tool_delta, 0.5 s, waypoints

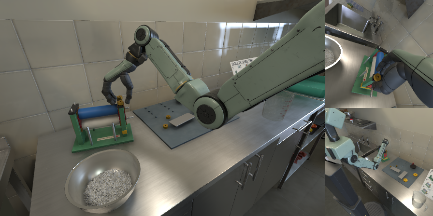R -178 256 589, 0 100 0, -100 0 -3, 39, tips 19 27 148, 27 85 150, 5 85 150, -16 86 146. Base. Camera 448, -1 45 89, 100 2 0

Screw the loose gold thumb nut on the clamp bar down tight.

R500500500499500500482t500510500i500489500m500489500r500489500 B500500499
